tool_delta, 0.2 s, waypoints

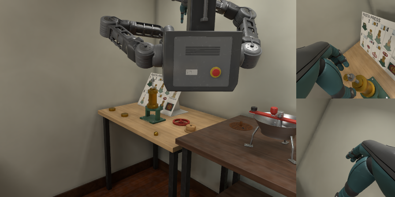R 229 -130 1642, 0 85 52, 20 -51 84, 96, tips 15 -12 123, 21 106 124, 4 106 125, -13 107 122. L 81 171 1553, 0 100 0, 53 0 -85, 51, tips 15 -14 125, 24 -80 125, 6 -80 125, -10 -40 66. Base. Camera 564, 0 25 97, 100 0 0

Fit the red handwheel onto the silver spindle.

R500500500500500500500t500500500i500500500r500500500 L481478510500500503501t500500500i500500500m500500500r500500500 B500500500
